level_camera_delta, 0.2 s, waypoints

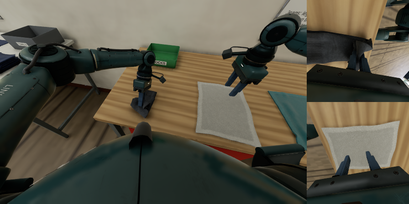R 325 303 309, 0 100 1, 13 -1 99, 48. L -61 408 311, -15 87 -48, -27 -50 -82, 10. Base. Head -5 52. Camera 1275, 0 79 61, 100 0 0

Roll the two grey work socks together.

R500500500 L501503503494500502495
